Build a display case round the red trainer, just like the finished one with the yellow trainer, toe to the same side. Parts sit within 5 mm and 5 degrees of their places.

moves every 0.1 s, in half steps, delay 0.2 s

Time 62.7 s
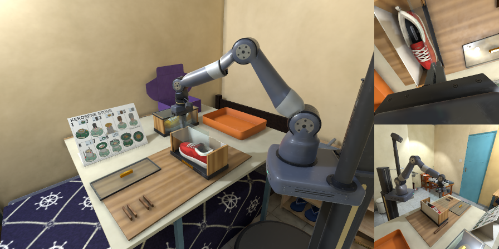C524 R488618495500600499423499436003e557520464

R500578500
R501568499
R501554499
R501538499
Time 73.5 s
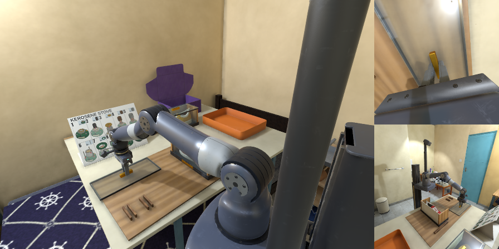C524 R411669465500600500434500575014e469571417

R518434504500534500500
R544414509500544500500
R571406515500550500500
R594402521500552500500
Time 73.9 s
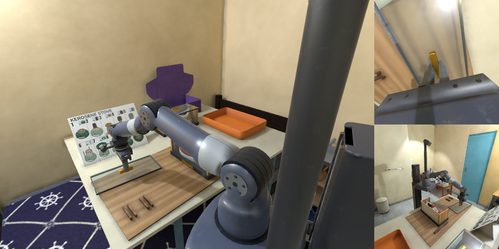C524 R413661466500600500447500585014e470564416

R608400523500554500500
R612404524500554500500
R612404524500554500500
R611408526500552500500
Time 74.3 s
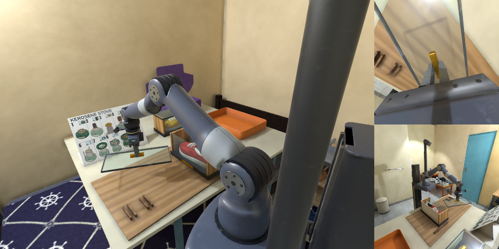C524 R431641470500600500484500599014e483541416

R611416526500554500500
R612440524499554499500
R612462524499554499500
R611482526500554500500
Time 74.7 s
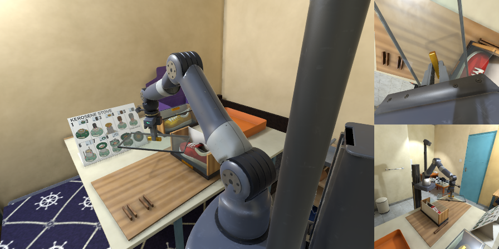C524 R455622476499600500525500597014e499524413

R609496524500552500500
R598512522500546500500
R581524519501540499500
R553524512501526499500
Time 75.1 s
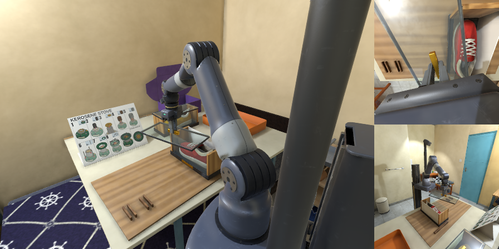C524 R479617482500600500562500579014e511519414

R527518504500512500500
R511508500
hold
hold
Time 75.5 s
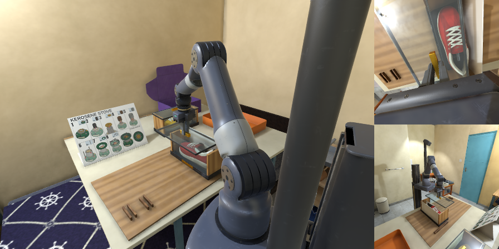C524 R491623485500600500577500564014e516520417

hold
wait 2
R509498505
R517502514
R532508528
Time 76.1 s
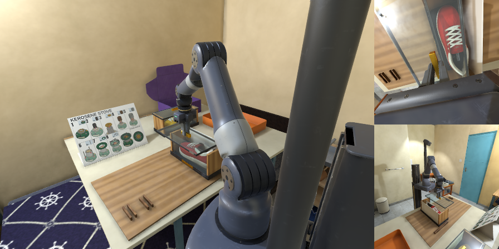C524 R492623485500600500577500564014e516520417

R543510539
R550512543
R548512540
R537512530
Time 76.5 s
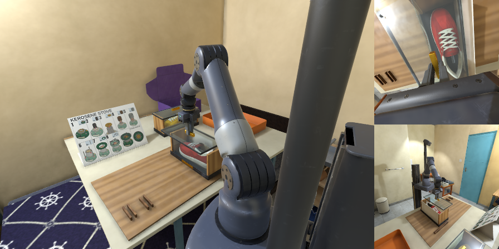C524 R498625492500600500577500564014e519523421

R523512519
R510514507
R503516500
R501514499
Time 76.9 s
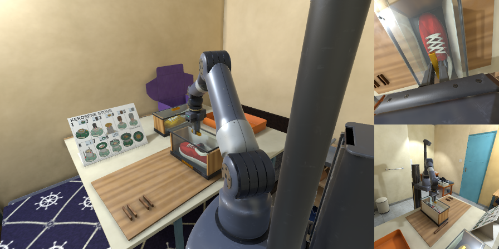C524 R506629499500600500577500564014e522528426

R500512497
R500510497
R500510497
hold
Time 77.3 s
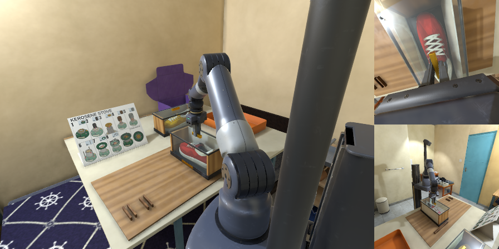C524 R506632499500600500577500564014e522529428

hold
hold
R501498499
hold
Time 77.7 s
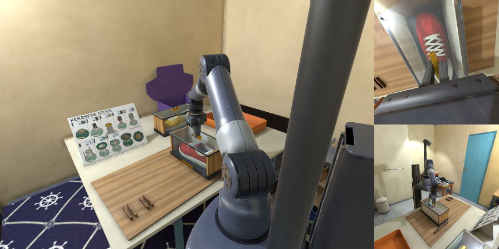C524 R506634499500600500577500564014e522530428

hold
R501498499500500500521
hold
hold
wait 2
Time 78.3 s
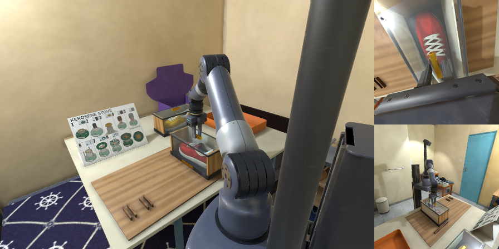C524 R506634499500600500577500564027e522530428

hold
R500490497
R501478490500500500540
R505454472500500500540
R509428450500500500540
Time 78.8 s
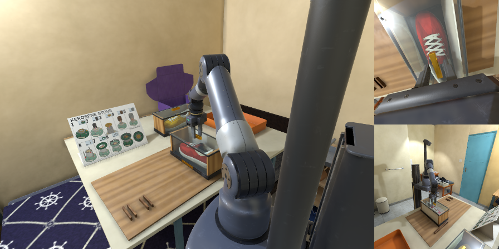C524 R506633499500600500577500564035e522530428

R515412426500500500540
R519414408500500500540
R519436408500500500540
R515464423500500500533
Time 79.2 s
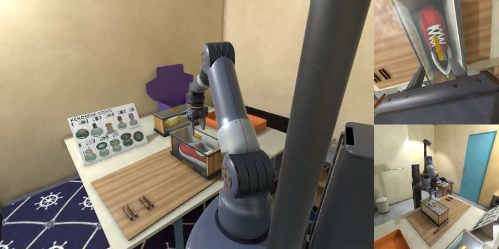C524 R508620489500600500577500564068e524518417

R512486450
R506496473
R503500489
hold
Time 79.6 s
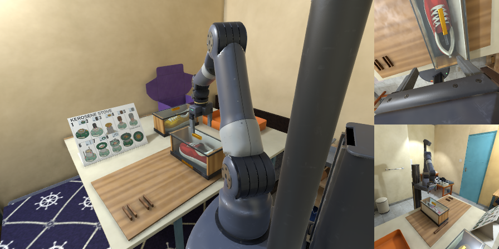C524 R512610473500600501577500564104e527507402

hold
hold
hold
hold
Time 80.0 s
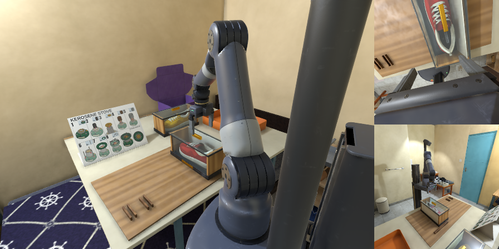C524 R512610472500600500577500564110e527506401

hold
R500500500
hold
hold
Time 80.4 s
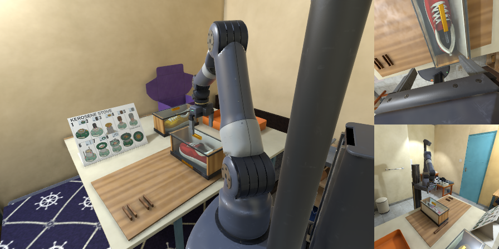C524 R512610472500600500577500564110e527506401

hold
hold
hold
hold
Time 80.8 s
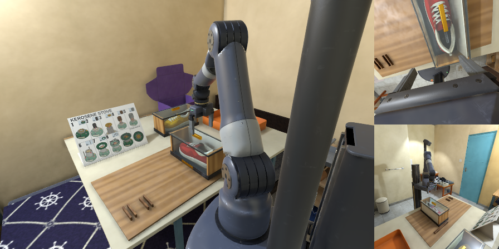C524 R512610472500600500577500564110e527507401

done
